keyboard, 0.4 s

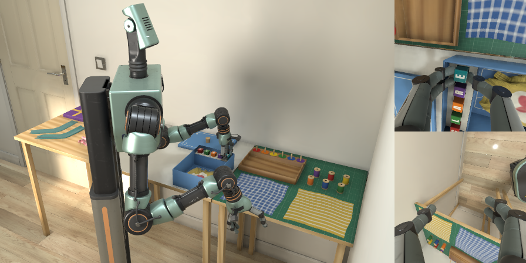R 192 898 1041, 42 91 4, -88 40 26, 92, tips 0 -55 146, 12 54 147, -12 54 147. L 152 928 1613, 15 98 15, -41 20 -89, 19, tips 0 19 145, 12 -17 147, -12 -17 146. Base. Camera 1819, 0 44 90, 100 0 0

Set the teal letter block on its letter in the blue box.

L> f1 s1 x15
